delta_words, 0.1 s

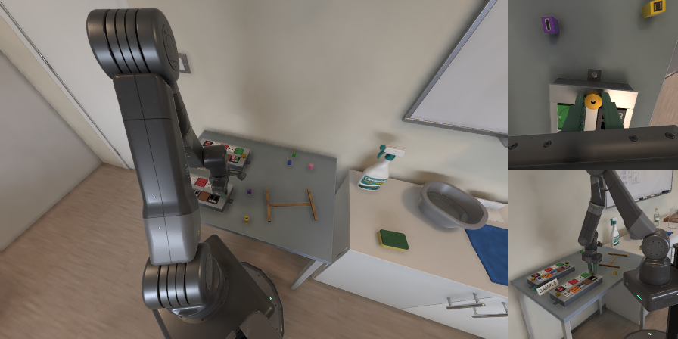R -129 680 440, -1 100 0, -13 0 -99, 23. Base. Head -43 50. Camera 737, 0 76 64, 100 0 0

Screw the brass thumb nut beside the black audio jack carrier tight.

R right 1 near 1 cw 16 tipright 1 close 5 B500500500
